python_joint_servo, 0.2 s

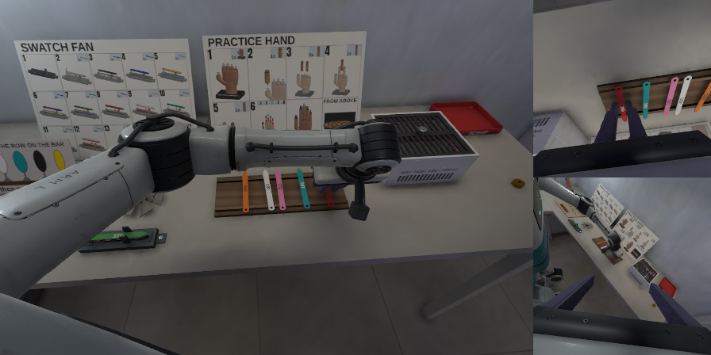R joints 78 120 -40 116 -34 80 -56, 300 -362 423, 54 55 -64, 83 -47 29, 128. L joints 71 2 -85 74 44 -90 93, 567 -1 34, 42 17 -89, -36 93 0, 19. Torso joints 351. Base. Head 17 49. Camera 145 23 518, 63 19 -75, 29 -96 0
right.servo_j([1.361, 2.100, -0.689, 2.029, -0.587, 1.400, -0.971])
right.gripper.move(0.128)
left.servo_j([1.242, 0.040, -1.482, 1.298, 0.762, -1.577, 1.620])
left.gripper.move(0.019)
torso.move(0.351)
base.move(0.000, 0.000, 0.000)
head.move(0.299, 0.849)

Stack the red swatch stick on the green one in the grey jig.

left.servo_j([1.237, 0.040, -1.484, 1.296, 0.758, -1.573, 1.621])
